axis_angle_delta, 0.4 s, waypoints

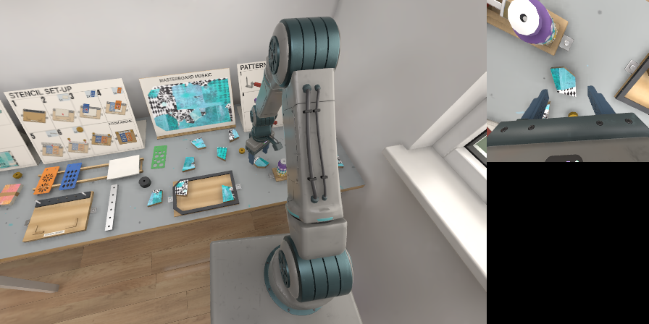R 519 27 858, 1 1 -100, -62 79 0, 70. Base. Camera -4 143 1563, 58 -6 -82, -10 -99 0

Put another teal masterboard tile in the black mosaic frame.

position: 0.3 -0.3 -3.7; rotation: -0.01 0.00 1.00 3.3; gripper: 6.1
base: 0.0 0.0 0.0
